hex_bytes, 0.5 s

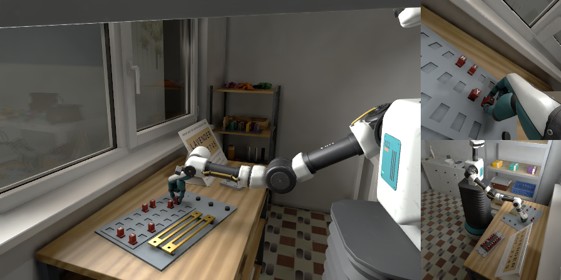R -129 509 1003, 0 100 0, -82 0 57, 5, tips 15 32 124, 16 60 126, 7 44 71, -10 40 63, -21 39 57. Base. Camera 544, 0 25 97, 100 -2 0

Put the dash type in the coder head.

5C87665788097FB80EFFF80080080080080080080080080080180D7F2800800800800800800
